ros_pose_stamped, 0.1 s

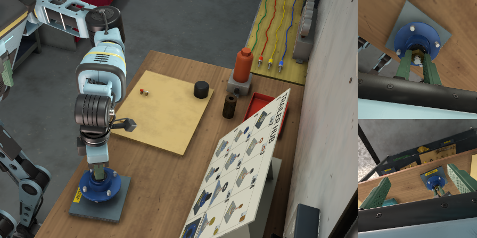R 285 -156 331, 0 0 -100, 0 100 0, 110. L 506 -95 118, 0 0 -100, 54 -84 0, 22. Base. Camera 889 -693 992, -21 68 -70, 93 36 7
right_pose: {position: {x: 0.2855, y: -0.1557, z: 0.3308}, orientation: {x: 0.000, y: 1.000, z: 0.000, w: 0.000}}
right_gripper: {position: 0.1100}
left_pose: {position: {x: 0.5063, y: -0.0953, z: 0.1183}, orientation: {x: 0.959, y: 0.282, z: 0.001, w: 0.000}}
left_gripper: {position: 0.0223}
base: {forward: 0.0000, left: 0.0000, turn_left: 0.000}

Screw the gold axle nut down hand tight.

right_pose: {position: {x: 0.2853, y: -0.1557, z: 0.3307}, orientation: {x: 0.000, y: 1.000, z: 0.000, w: 0.000}}
left_pose: {position: {x: 0.5055, y: -0.0958, z: 0.1174}, orientation: {x: 0.999, y: 0.041, z: 0.001, w: 0.001}}
left_gripper: {position: 0.0163}
base: {forward: 0.0000, left: 0.0001, turn_left: 0.000}
